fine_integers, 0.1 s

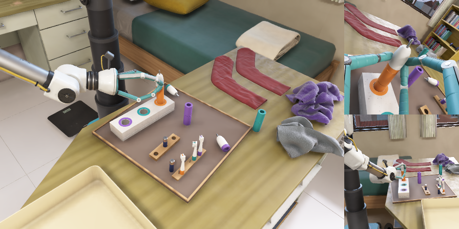R 389 -37 135, 49 85 -18, 87 -50 1, 16, tips 0 -24 198, 5 9 196, -4 8 195. Camera 961 -552 690, -52 53 -67, 69 73 4
38938,-3721,13462,-17414,-10234,-14655,1558,0,-2351,19803,471,855,19592,-400,841,19490

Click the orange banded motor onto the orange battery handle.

38957,-3784,12761,-17398,-10258,-14702,270,0,-2251,19803,471,854,19692,-400,841,19590
